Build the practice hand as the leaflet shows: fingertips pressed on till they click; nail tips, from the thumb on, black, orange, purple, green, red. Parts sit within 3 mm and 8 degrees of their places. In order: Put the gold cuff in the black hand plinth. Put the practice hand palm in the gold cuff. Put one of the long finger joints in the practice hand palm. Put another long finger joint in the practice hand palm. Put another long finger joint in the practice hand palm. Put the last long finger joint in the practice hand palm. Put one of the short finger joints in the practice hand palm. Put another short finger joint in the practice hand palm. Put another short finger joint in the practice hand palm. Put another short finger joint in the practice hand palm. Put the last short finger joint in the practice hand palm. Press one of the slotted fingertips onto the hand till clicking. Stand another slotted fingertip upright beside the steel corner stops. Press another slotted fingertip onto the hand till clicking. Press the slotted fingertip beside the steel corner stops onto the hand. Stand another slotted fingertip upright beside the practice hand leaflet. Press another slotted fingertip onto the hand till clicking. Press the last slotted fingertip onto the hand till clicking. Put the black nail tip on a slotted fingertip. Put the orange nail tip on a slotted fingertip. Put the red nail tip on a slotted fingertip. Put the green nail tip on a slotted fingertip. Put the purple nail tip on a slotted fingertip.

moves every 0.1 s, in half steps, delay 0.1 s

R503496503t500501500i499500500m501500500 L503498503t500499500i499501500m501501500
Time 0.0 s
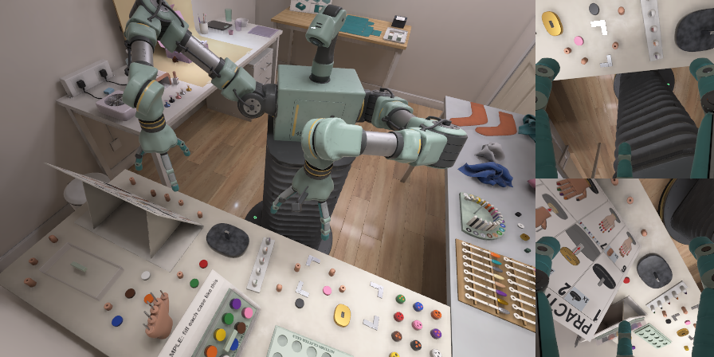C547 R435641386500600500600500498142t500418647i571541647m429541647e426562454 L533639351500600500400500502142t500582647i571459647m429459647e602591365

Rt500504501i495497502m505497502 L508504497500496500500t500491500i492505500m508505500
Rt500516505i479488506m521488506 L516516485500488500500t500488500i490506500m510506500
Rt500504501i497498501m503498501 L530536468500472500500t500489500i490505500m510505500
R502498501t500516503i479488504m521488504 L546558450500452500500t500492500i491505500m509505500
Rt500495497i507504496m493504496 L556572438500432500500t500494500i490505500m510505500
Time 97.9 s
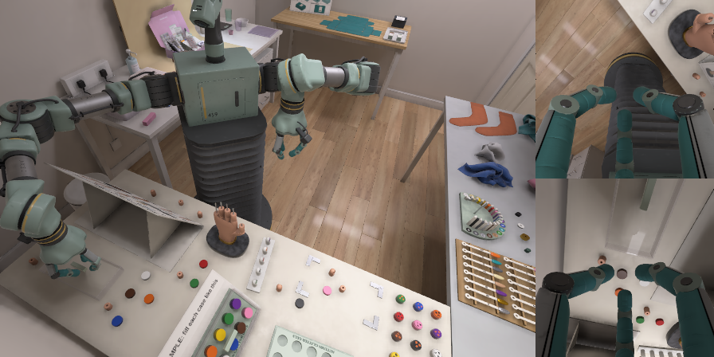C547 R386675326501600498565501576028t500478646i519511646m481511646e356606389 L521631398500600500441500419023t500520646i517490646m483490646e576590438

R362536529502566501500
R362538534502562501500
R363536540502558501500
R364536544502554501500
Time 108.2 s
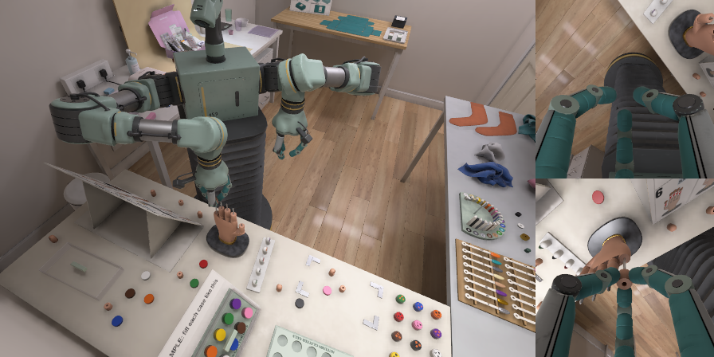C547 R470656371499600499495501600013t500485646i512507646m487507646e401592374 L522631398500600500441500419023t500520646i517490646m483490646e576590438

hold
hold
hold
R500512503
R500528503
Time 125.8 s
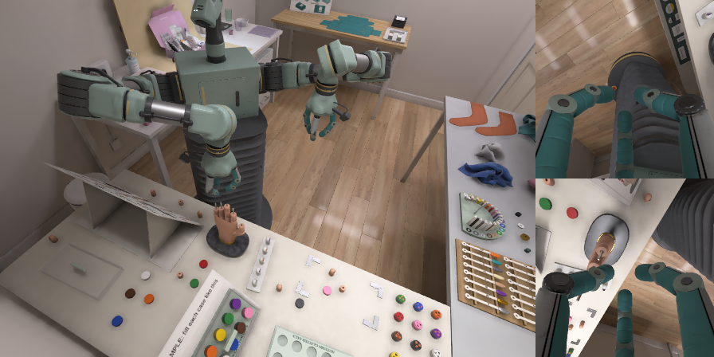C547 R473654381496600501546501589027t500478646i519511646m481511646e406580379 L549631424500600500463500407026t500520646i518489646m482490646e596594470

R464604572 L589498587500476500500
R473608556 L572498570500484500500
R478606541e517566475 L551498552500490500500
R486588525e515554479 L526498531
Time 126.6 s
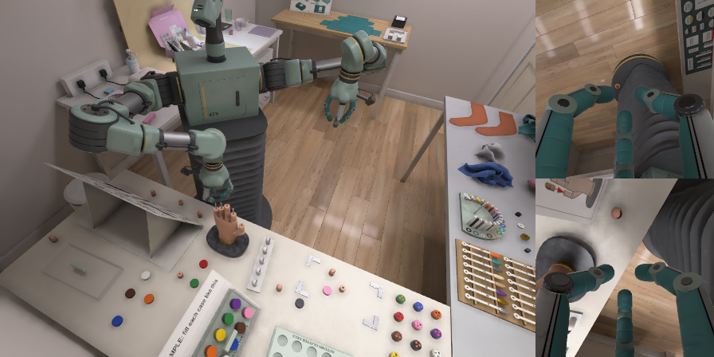C547 R466683396496600501546501589027t500478646i519511646m481511646e408596372 L567631442499600500479500402026t500520646i518489646m482490646e602600496

hold
hold
L496498502
B500501494
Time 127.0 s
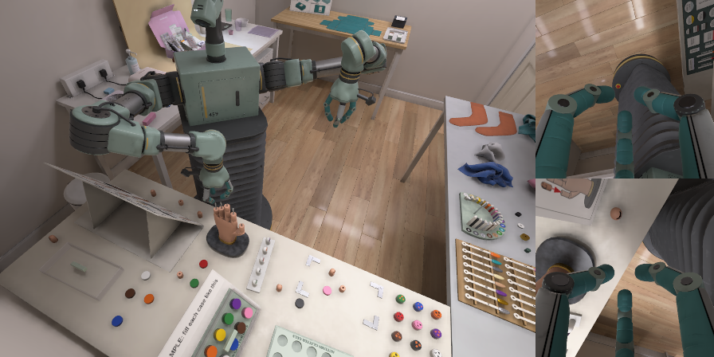C547 R466684396496600501546501589027t500478646i519511646m481511646e408597372 L568631442500600500479500402026t500520646i518489646m482490646e602599496

B501504484
B503506472
B504508461
B504510450
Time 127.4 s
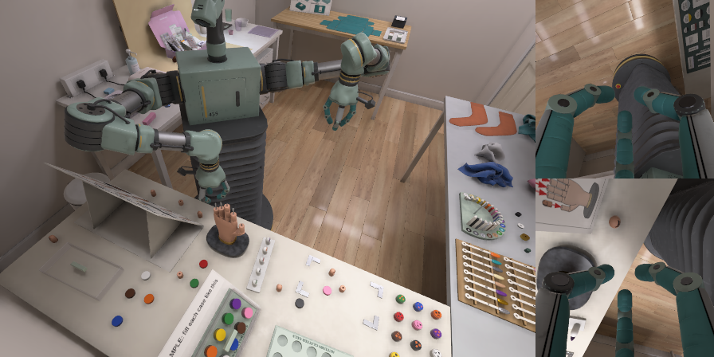C547 R462684396496600501551501586027t500478646i519511646m481511646e404597374 L566631435500600500473500404026t500520646i518489646m482490646e604599489

R497500500 B505512442
B506513435
B507514429
B507515424
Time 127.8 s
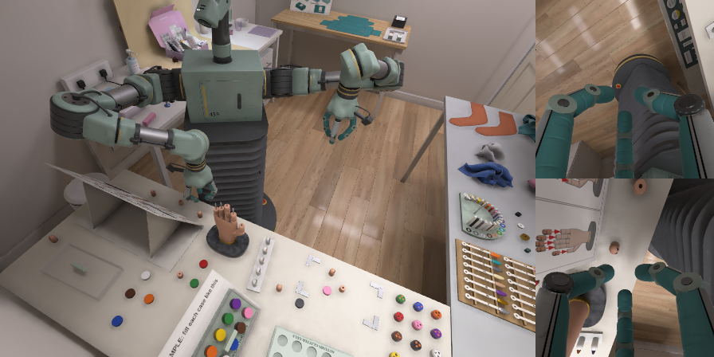C547 R451684396497600502566501575027t500478646i519511646m481511646e391597385 L561631416500600500456500410026t500520646i518489646m482490646e607600464

B507516422
B507516422
B507515423
B507514426
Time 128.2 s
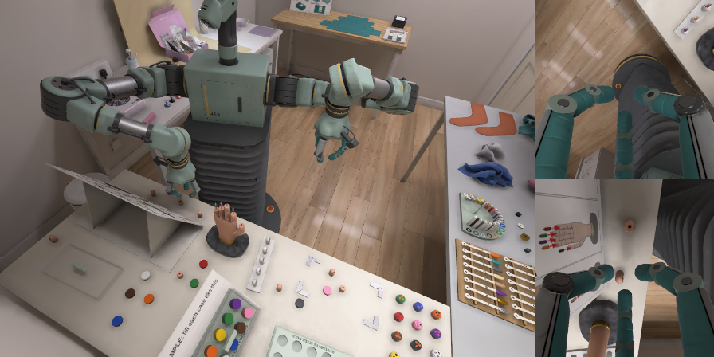C547 R437684400497600503582501558027t500478646i519511646m481511646e376597403 L549631393500600500436500423026t500520646i518489646m482490646e605599430

B506514431
B506513437
B505511445
B504509455
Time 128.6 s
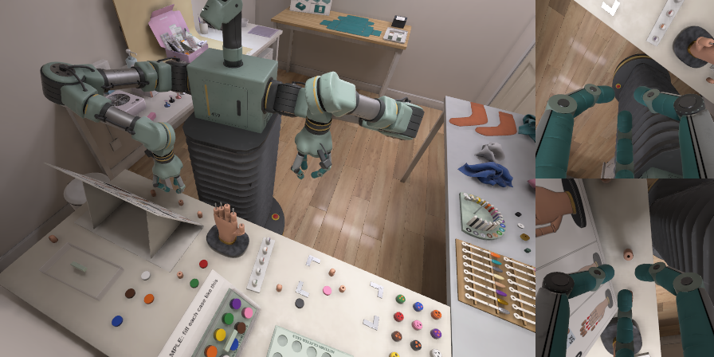C547 R426684405498600503592501540027t500478646i519511646m481511646e367597421 L534631377500600500422500438026t500520646i518489646m482490646e596599399

B503507465
B502505476
B501502488
hold
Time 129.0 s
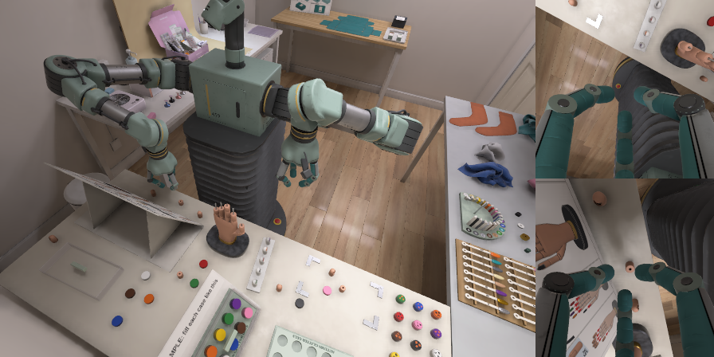C547 R421684409498600504595501531027t500478646i519511646m481511646e363597432 L526631370500600500416500445026t500520646i518489646m482490646e589599384

hold
hold
hold
R502500501
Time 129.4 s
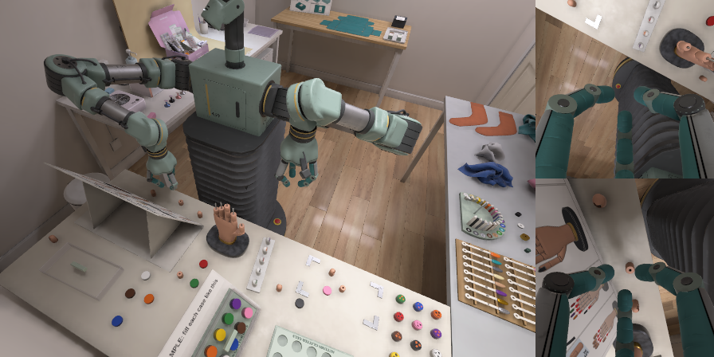C547 R421684409498600504595501531027t500478646i519511646m481511646e363597432 L526631370500600500416500445026t500520646i518489646m482490646e588599384

R507510501498504499500
R513524500498510499500
R523544498496518499500
R531558495494526498500
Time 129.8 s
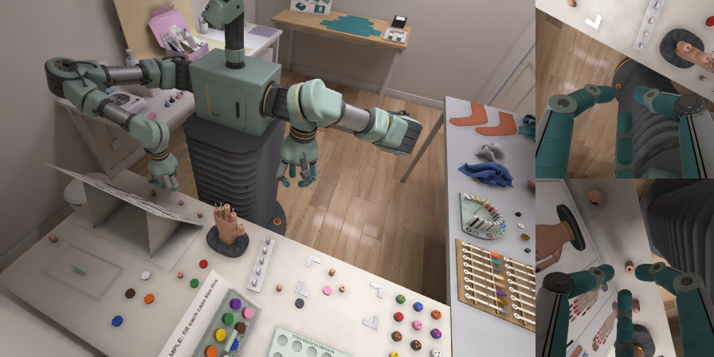C547 R422687408499600503596500528027t500478646i519511646m481511646e363598431 L526631370500600500416500445026t500520646i518489646m482490646e589599384

R531558495494524498500
R525546495494518498500
R516528500496510499500
hold
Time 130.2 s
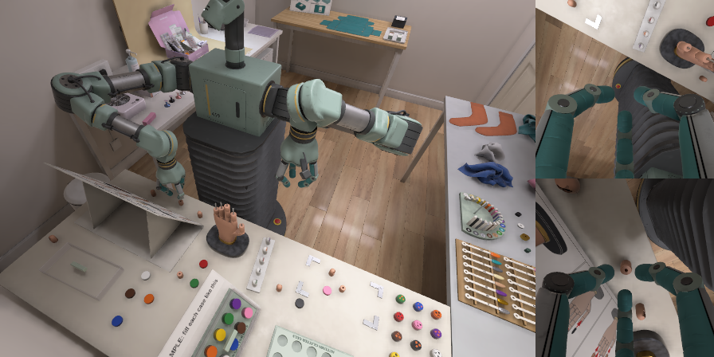C547 R427696407500600500599500516027t500478646i519511646m481511646e366607426 L526631370500600500416500445026t500520646i518489646m482490646e589599384

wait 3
R499498502
hold
hold
R496498502
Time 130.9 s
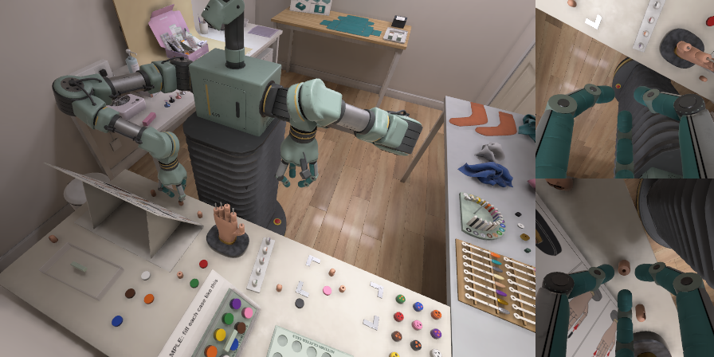C547 R428697407500600500599500515027t500478646i519511646m481511646e366609425 L526631370500600500416500445026t500520646i518489646m482490646e588599384

hold
hold
hold
hold
R502500501500510500500
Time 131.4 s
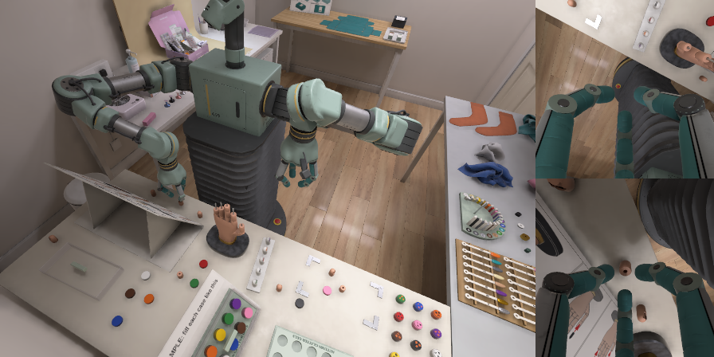C547 R427697407500600500599500515027t500478646i519511646m481511646e366609426 L526631370500600500416500445026t500520646i518489646m482490646e588599384

R503504500500520500500
R503506500500528500500
R501506498500532500500
R501506498500534500500
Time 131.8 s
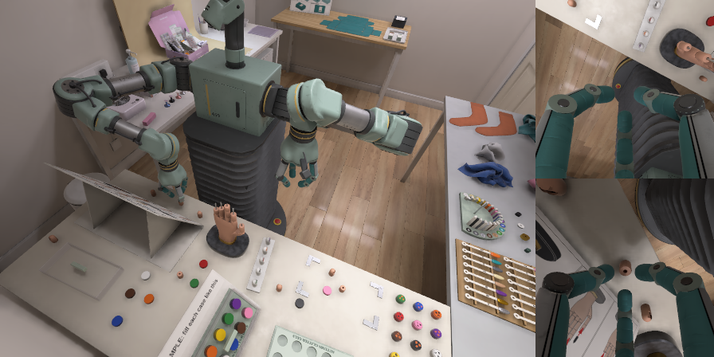C547 R428698407500600500600500505027t500478646i519511646m481511646e366610425 L526631370500600500416500445026t500520646i518489646m482490646e588599384

R503508500500534500500e504516495
R503508500500530500500e504516495
R503510500500526500500e504516495
R501512498500518500500e500514497
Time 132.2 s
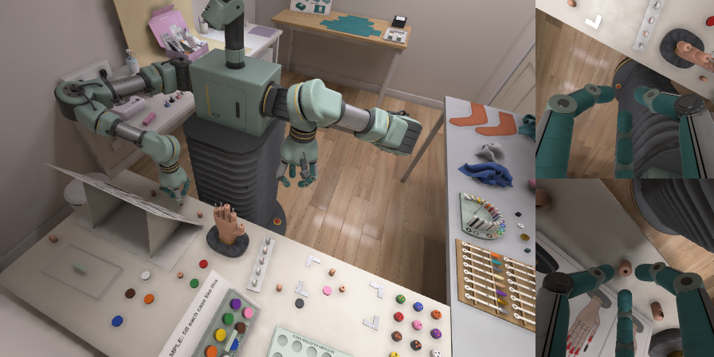C547 R428699406500600500599500486027t500478646i519511646m481511646e366613425 L526631370500600500416500445026t500520646i518489646m482490646e588600384

R500514500
R500516503
R500520503
R500520503
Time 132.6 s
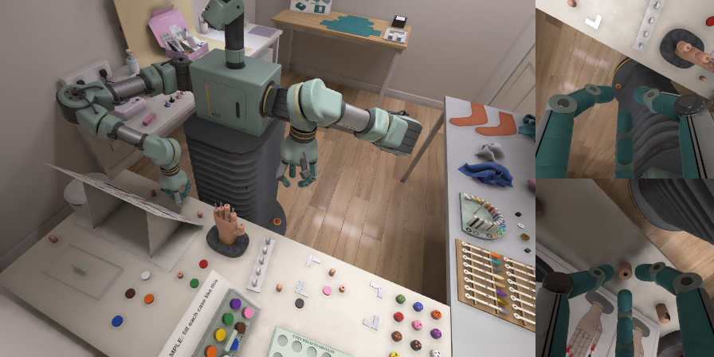C547 R428702406500600500598500480027t500478646i519511646m481511646e366615424 L526631370500600500416500445026t500520646i518489646m482490646e588600384

R500520503
R500518503
R500514503
hold
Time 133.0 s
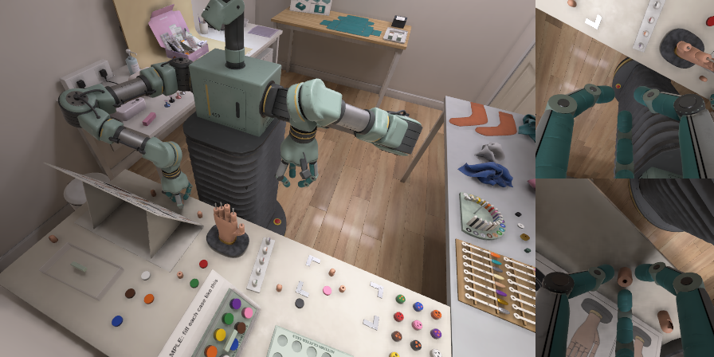C547 R428705406500600500598500480027t500478646i519511646m481511646e367618424 L526631370500600500416500445026t500520646i518489646m482490646e588600384

hold
hold
R499498502t500503500i497499500m503498500
Rt500504500m504498500
Rt500504500i497498500
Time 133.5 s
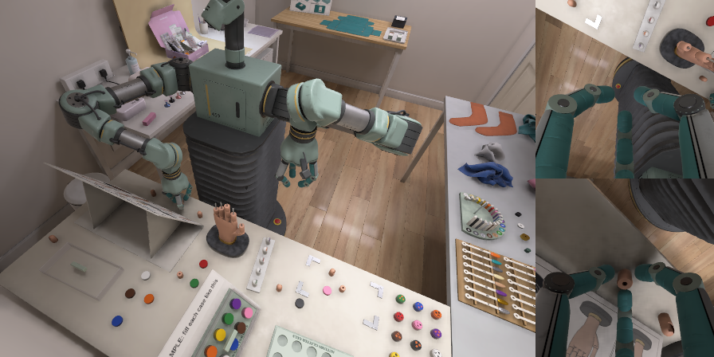C547 R429706406500600500598500480025t500480646i518510646m482510646e367619424 L526631370500600500416500445026t500520646i518489646m482490646e588600384

Rt500504500i497498500m504498500
Rt500504500i497498500m504498500
Rt500504500i497498500m504498500
Rt500504500i497498500m504497500
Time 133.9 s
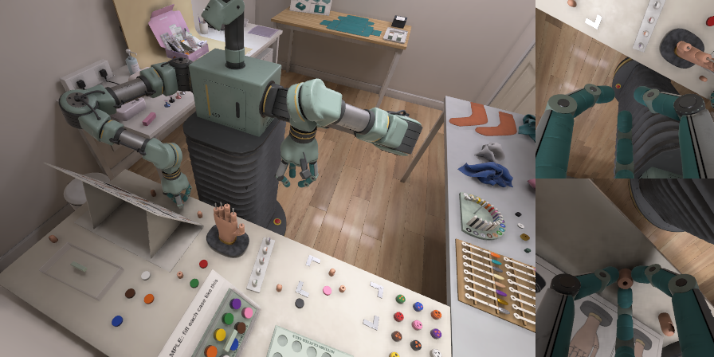C547 R428706406500600500598500480016t500484646i515508646m486508647e367619424 L526631370500600500416500445026t500520646i518489646m482490646e588600384

Rt500501499i499499499m502498499
Rt500504498i494497497m506496497
Rt500507496i490495495m510494494
R499496504t500508496i489495494
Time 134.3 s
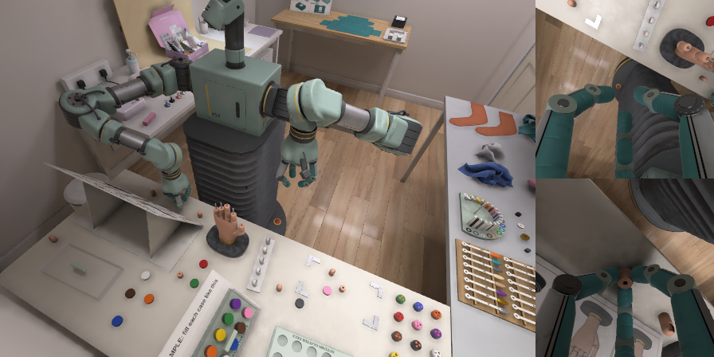C547 R428706406500600500598500480014t500485646i514508646m488507647e367619424 L526631370500600500416500445026t500520646i518489646m482490646e588600384

R500480503i490495495m510494494
R502460501500502500500m510495494
R511430494500504500500
R522404484500506500500e515434495
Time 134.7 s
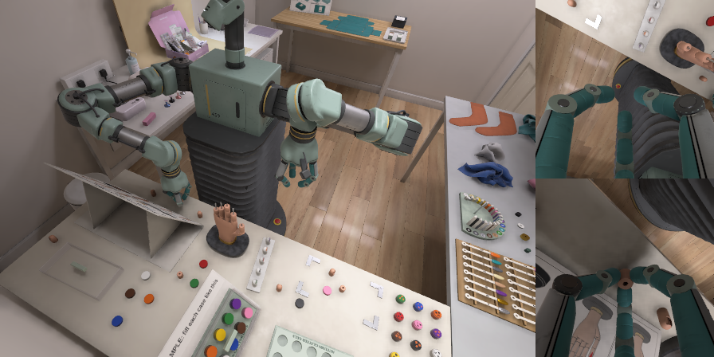C547 R429703406500600500598500480013t500486646i513507646m488507646e367617424 L526631370500600500416500445026t500520646i518489646m482490646e588600384

R539390470500510500500e533426483
R552386458500512500500e548424475
R564390450500514500500
R572396444500514500500
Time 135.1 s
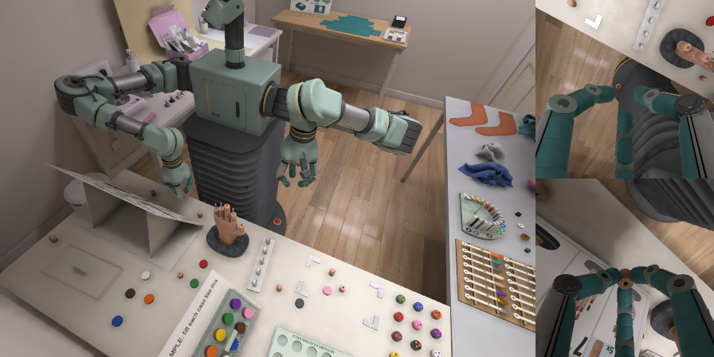C547 R435686400500600500597500474013t500486646i513507646m488507646e371606422 L526631370500600500416500445026t500520646i518489646m482490646e589599384

R579402439500516500500
R583408434500516500500
R586414431498516499500
R587418430498516499500
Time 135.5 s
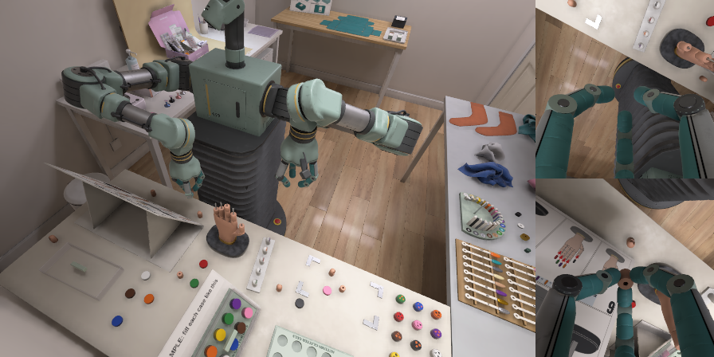C547 R448670390499600500594501466013t500486646i513507646m488507646e383596416 L526631370500600500416500445026t500520646i518489646m482490646e588599384

R590420430498516499500
R590422430500514500500
R589424431500512500500
R582430436498510499500
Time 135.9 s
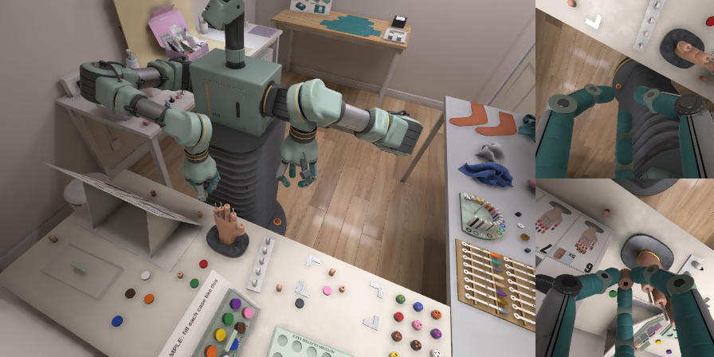C547 R463657378499600501591501458013t500486646i513507646m488507646e399590411 L526631370500600500416500445026t500520646i518489646m482490646e588599384

R566442448498508499500
R547458464
R525474480
R512486492
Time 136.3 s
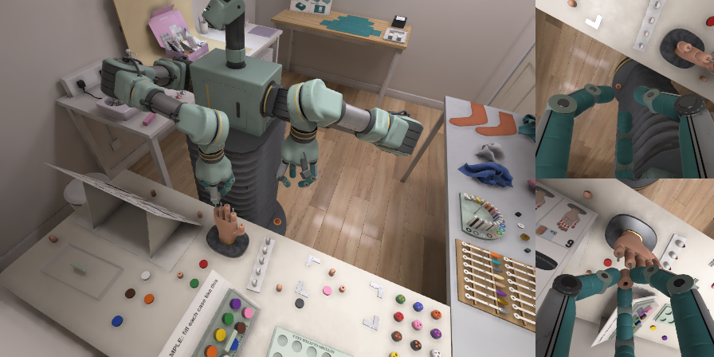C547 R474649369500600501589501454013t500486646i513507646m488507646e414585409 L526631370500600500416500445026t500520646i518489646m482490646e588599384

hold
hold
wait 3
R499498504
hold
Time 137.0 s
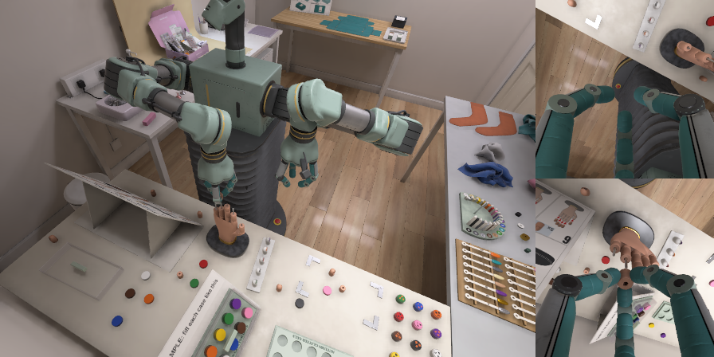C547 R475648368500600500589500454013t500486646i513507646m488507646e417585409 L526631370500600500416500445026t500520646i518489646m482490646e588599384

hold
R500502503503500497500
R500508503505500497500
R500512503505500497500m510496495
R500514503
R500516503
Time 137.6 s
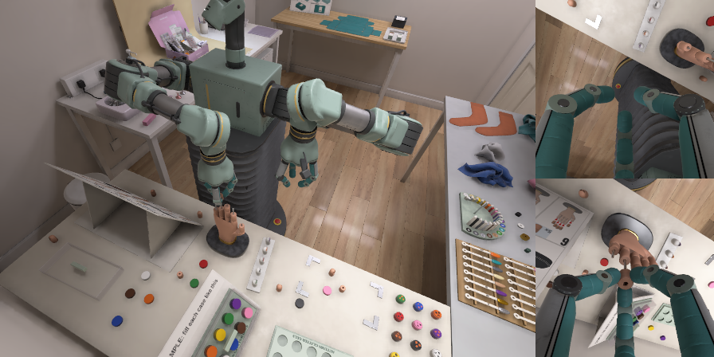C547 R475649368501600502589500454013t500486646i513507646m488507646e417586408 L526631370500600500416500445026t500520646i518489646m482490646e588599384

R500516503
R497514503
R497510503
R497506503
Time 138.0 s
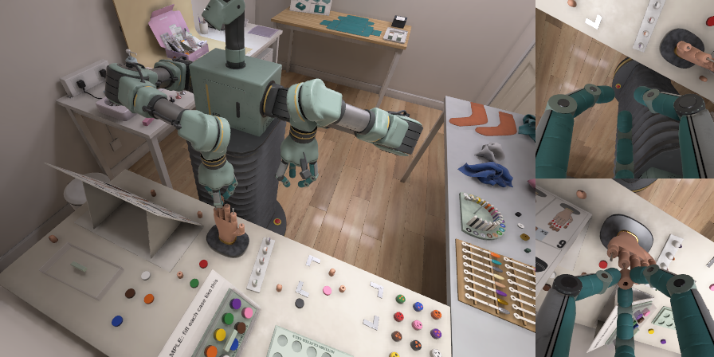C547 R475652368502600503589500454013t500486646i513507646m488507646e417588408 L526631370500600500416500445026t500520646i518489646m482490646e588599384

hold
hold
hold
R499508504
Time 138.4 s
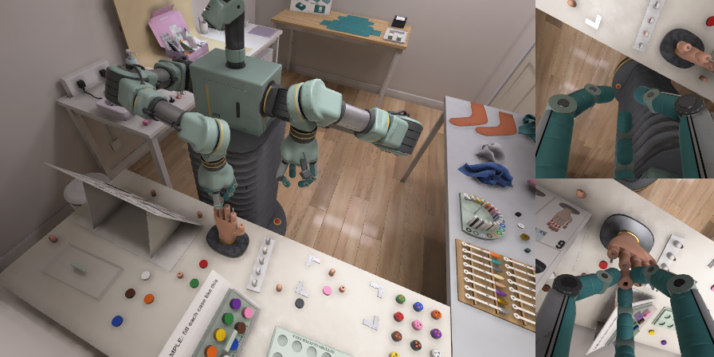C547 R475653368502600503589500454013t500486646i514507646m488507646e416589407 L526631370500600500416500445026t500520646i518489646m482490646e588599384

R499518504
R499526504
R500526503t500505498i492497496m508497496
R500518503t500502499i497499499m503499499
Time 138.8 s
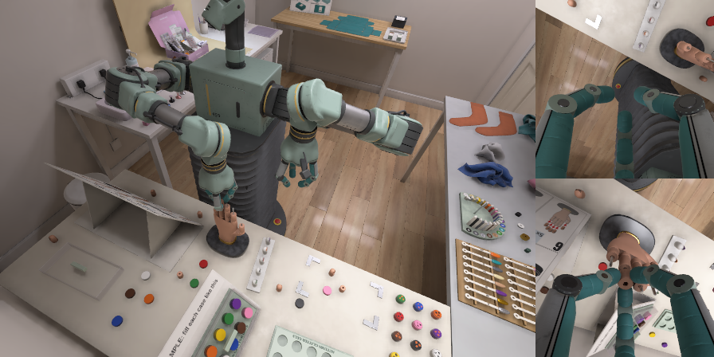C547 R475656368501600503589500454013t500486646i514507646m488507646e416590407 L526631370500600500416500445026t500520646i518489646m482490646e588599384

Rt500499500i501500500m499500500
R499502504t500498500i502501500m498501500
Rt500497500i503501500m497501500
hold
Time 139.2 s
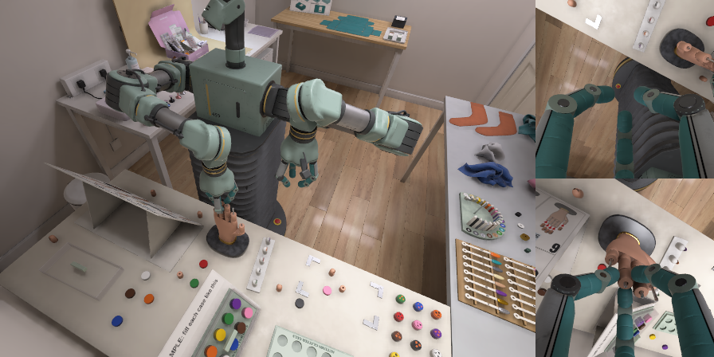C547 R475658368502600503589500454017t500484646i515508646m486508646e416592406 L526631370500600500416500445026t500520646i518489646m482490646e588599384

Rt500498500i501501500m499501500
Rt500498500i499500500
R497494503i499500500 L496498502t500502500
R497480503 L485508490500502500500
R495462503 L468520475
